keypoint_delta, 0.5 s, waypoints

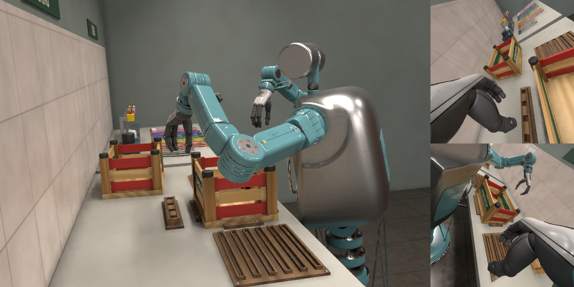R 182 266 1741, 0 100 0, -62 0 -78, 48, tips 15 15 124, 21 78 125, 4 78 125. L -120 260 1286, 0 100 0, 69 0 -73, 48, tips 15 -15 125, 21 -79 125, 4 -78 125. Base. Camera 1338, -1 19 98, 100 5 0

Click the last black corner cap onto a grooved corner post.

done
